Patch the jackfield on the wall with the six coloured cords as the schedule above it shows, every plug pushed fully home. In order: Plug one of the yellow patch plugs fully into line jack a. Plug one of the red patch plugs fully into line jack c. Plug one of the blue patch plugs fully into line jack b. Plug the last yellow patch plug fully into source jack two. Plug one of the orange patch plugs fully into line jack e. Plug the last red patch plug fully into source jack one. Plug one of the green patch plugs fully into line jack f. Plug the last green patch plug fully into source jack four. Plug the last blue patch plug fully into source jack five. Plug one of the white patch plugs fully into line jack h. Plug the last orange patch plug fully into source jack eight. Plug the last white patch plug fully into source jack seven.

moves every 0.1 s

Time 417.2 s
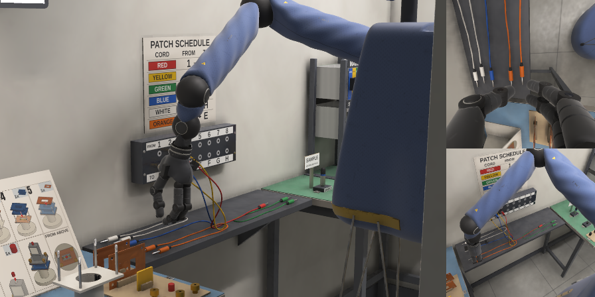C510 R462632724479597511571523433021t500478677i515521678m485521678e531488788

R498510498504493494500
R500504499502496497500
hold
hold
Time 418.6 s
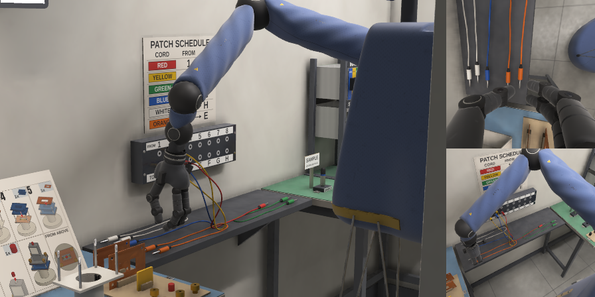C510 R462635724483598513577521439021t500478677i515521678m485521678e528489784

hold
R499511503498500497500e498510503
R497523509496500494500
R496530512495499493500
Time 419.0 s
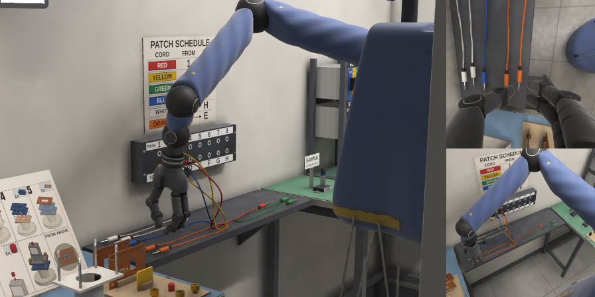C510 R461640725488599510577516439021t500478677i515521678m485521678e527493785

R497531512494499493500
R498527508494499493500
R498522506495500494500
R499516503497500496500
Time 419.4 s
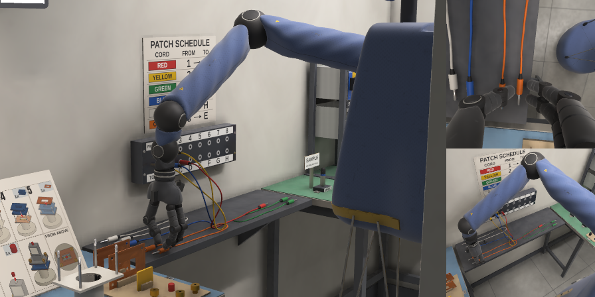C510 R460652730498600502579502439021t500478677i515521678m485521678e526504790

R500511501e497510499
R500507499500500499500
R500504499500500500500
R500503499
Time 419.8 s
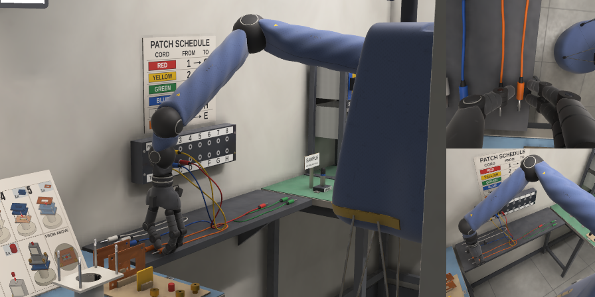C510 R460656730500600501579500439021t500478676i515521678m485521678e526507790

hold
hold
Rt500504500i500495500m500495500
hold
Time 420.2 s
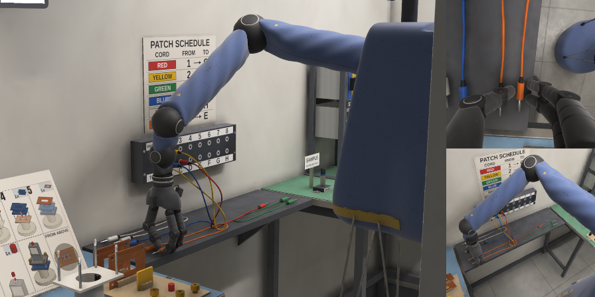C510 R460656730500600500579500439019t500479677i515520678m485520678e526507790

hold
Rt500505500i500495500m500495500
Ri500495500m500495500
Rt500505500i500495500m500495500
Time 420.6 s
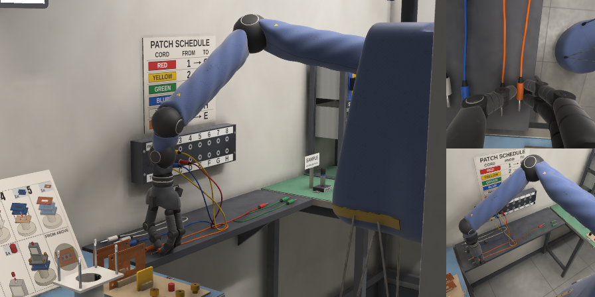C510 R460656731499600501579501439011t500481677i515514678m485515678e526507790

Rt500506500i500495500m500495500
Rt500501500i500500499m500495500
Rt500507497i500496498m500496498
Rt500519491i500487494m500487494
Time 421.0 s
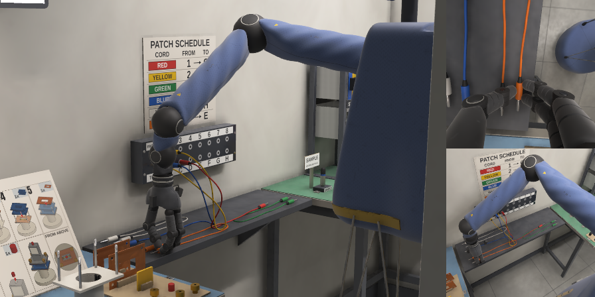C510 R460656731499600501579501439008t500481677i515512677m485512678e526507790

Rt500530485i500479491m500480490
Rt500532483i500476489m500477489
Rt500530484i500477489
Rm500477489
hold
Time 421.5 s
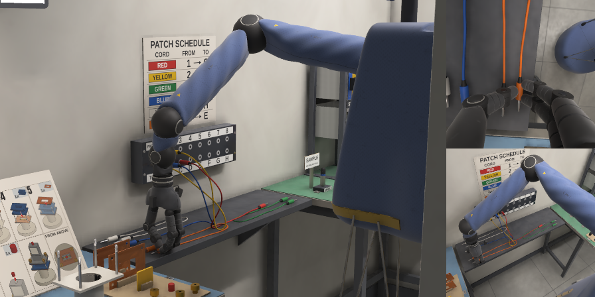C510 R460656730500600501579501439005t500484676i515511677m485511677e526507790

hold
R501495498
R502484498
R501466500500503504500
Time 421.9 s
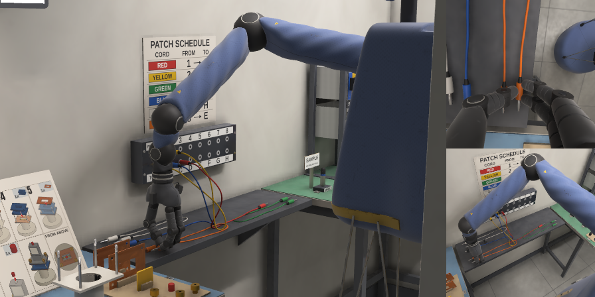C510 R460652730499600500579501438005t500484676i515511677m485511677e526505790

R502452501500507508500e518469517
R506448505500510511500e524466522
R508448508500512513500e528469526
R509449513500513514500e532471529
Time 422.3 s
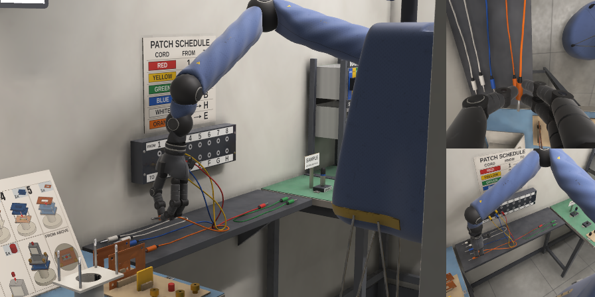C510 R462630733481598502567514427005t500484676i515511677m485511677e537491799

R510451516499514513500e533472528
R512453518499514513500e534474527
R513455520499514512500e535475525
R515457522498515511500e536477524
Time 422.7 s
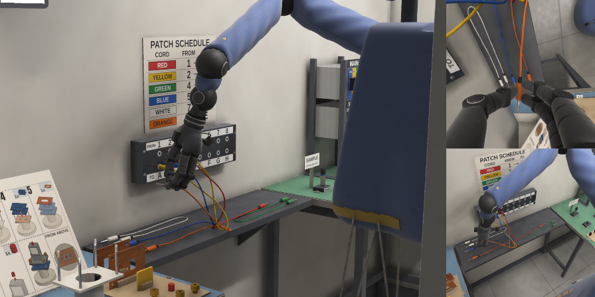C510 R467610742464593506546524414005t500484676i515511677m485511677e552478811

R516459525498516510500e537479524
R517462529497517508500e537482523
R519465533496518505500e538484523
R520470536496518503500e539487524
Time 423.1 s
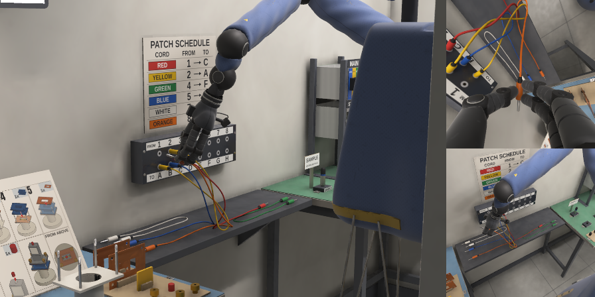C510 R475594756456589511520522405005t500484676i515511677m485511677e568469821

R521475538495518502500e539491523
R522481540495518501500e539495523
R523484542495519501500e540498524
R524489543494518499500e539502523
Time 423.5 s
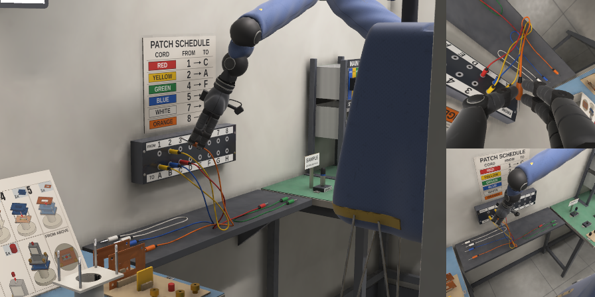C510 R485586774457589516493514401005t500484676i515511677m485511677e586465830

R524493544494518497500e538505523
R524496544493517495500e536507521
R523498544493516493500e533508519
R523498545493516491500e530508516
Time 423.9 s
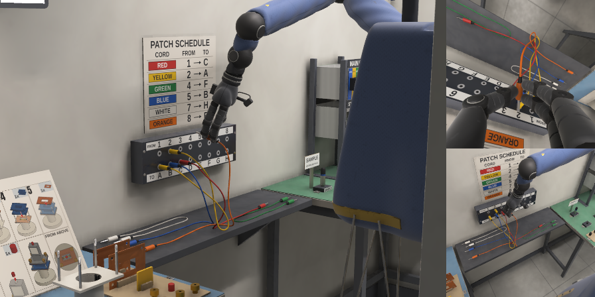C510 R495585794468594515469505405005t500484676i515511677m485511677e602467839

R522499545492515490500e527509514
R519504545492514489500
R512513543492514488500
R499527535493514488500
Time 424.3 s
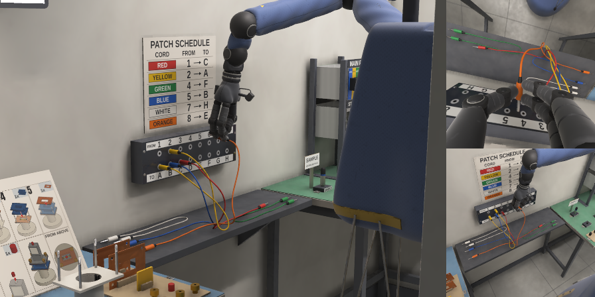C510 R502590813486599507450499413005t500484676i515511677m485511677e610472845

R486535526493513488500e467523500
R481538518495510490500e462523497
R483533512497507493500e467522497
R490523507499504497500e480517499
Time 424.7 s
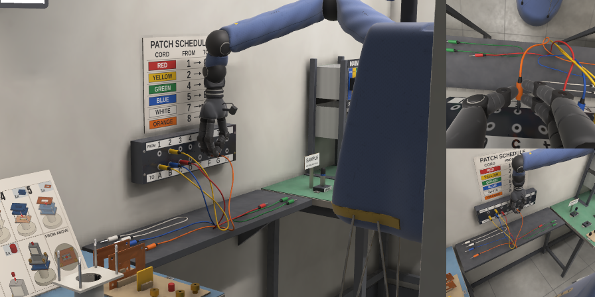C510 R496605821500600500439500421005t500484676i515511677m485511677e596481844

R495513504
R498504501
hold
hold
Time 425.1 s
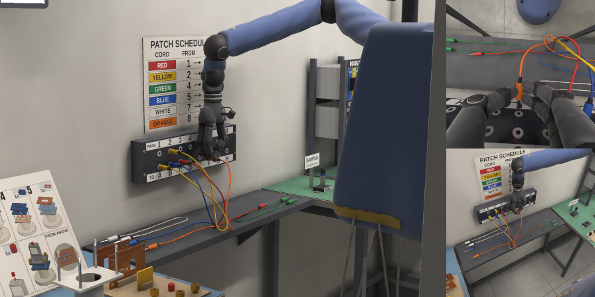C510 R495608822500600501438500421005t500484676i515511677m485511677e594484844

R499499498
hold
hold
Rt500529485m500477488
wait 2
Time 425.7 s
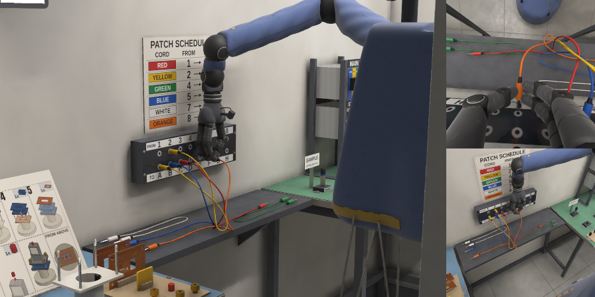C510 R494608822500600501438500421005t500484676i515511677m485511677e594484844

hold
hold
R500498498
hold
R500498498
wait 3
R499499499
R497499500
R496499501
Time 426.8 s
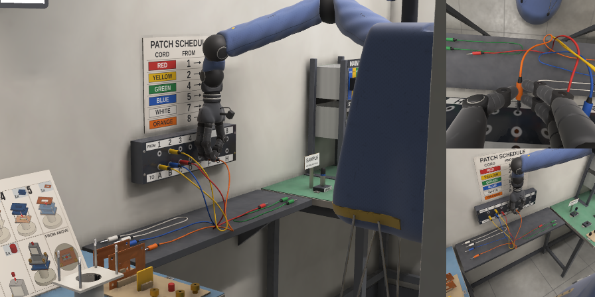C510 R494608822500600501438500421005t500484676i515511677m485511677e593484844

R496499502
R496499502
R497498502
R496498501500500500500
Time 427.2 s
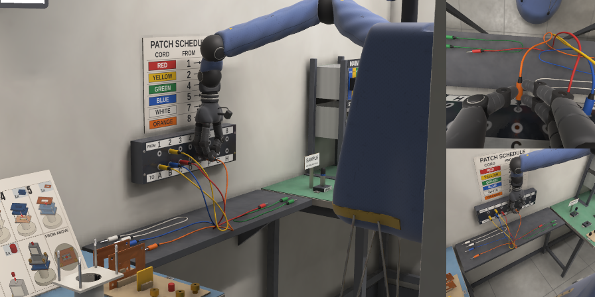C510 R492608824500600500438500421005t500484676i515511677m485511677e592484844

R496498501
R496498502
R496498502
R495498501
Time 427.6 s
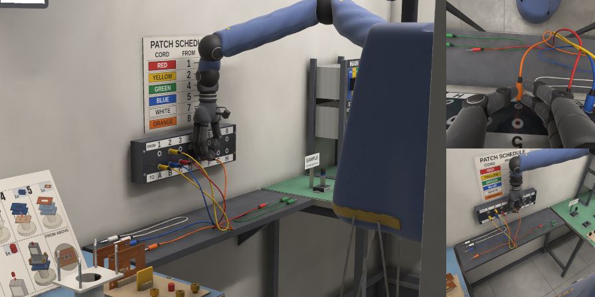C510 R491608825500600500438500421005t500484676i515511677m485511677e591485843

R495498502
R495498502
R496498501
hold
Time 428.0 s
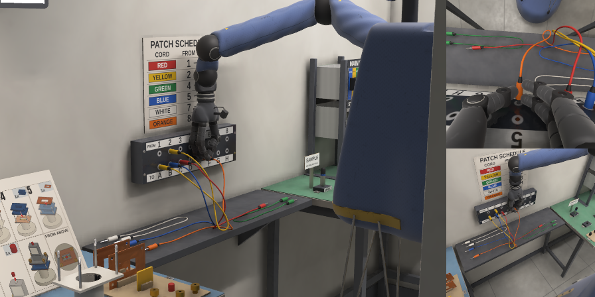C510 R489608826500600500438500421005t500484676i515511677m485511677e590485843

hold
R499498500500500500500t500522490i500482491m500482491
R500498499t500508497i500494497m500494497
R501498498t500499500i500501500m500501500
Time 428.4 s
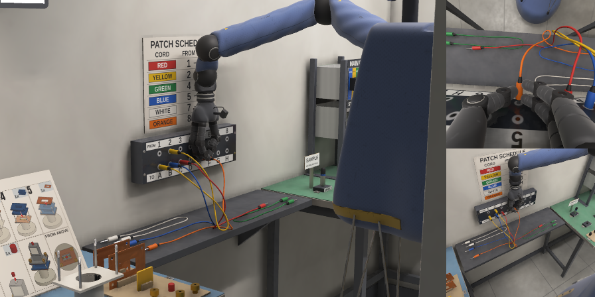C510 R489608826501600500438500421005t500483676i515511677m485511677e590485843

R502498497t500498500i500502500m500502500
Rt500497500i500503500m500503500
R503499497t500497500i500504500m500504500
R504500496t500497500
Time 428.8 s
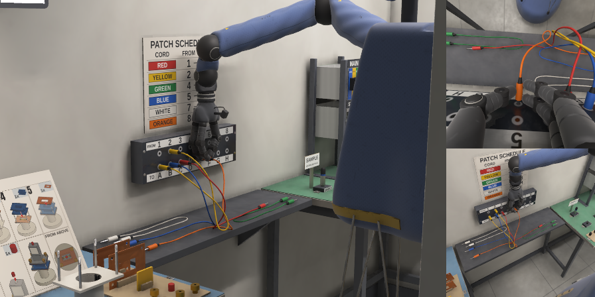C510 R490608825500600500438500421012t500480676i515515678m485515678e590485843

R506500495i500505500m500505500
R506500494500499500500t500499500m500504500
R505500495i500503500
hold
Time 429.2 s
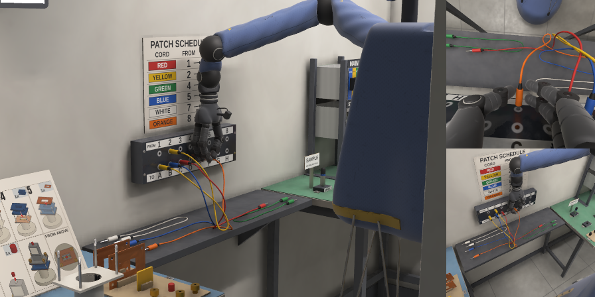C510 R492608824500600500439500421019t500478676i515519678m485519678e592485844

R501499498m500501500
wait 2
Rt500503500i500497500m500497500
Rt500504500i500496500m500496500
Rt500504500m500496500
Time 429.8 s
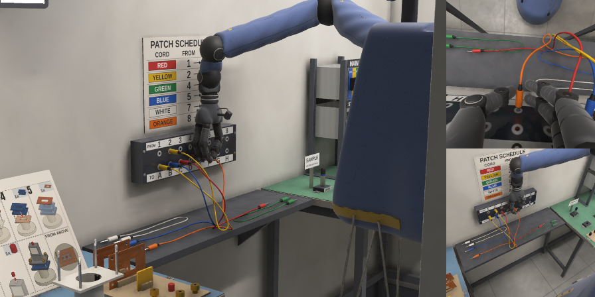C510 R492609824500600500439500421014t500481676i515517678m485517678e592485844

Rt500504500i500496500m500496500
Rt500499500i500496500m500496500
Ri500496500m500496500
Ri500496500m500501500
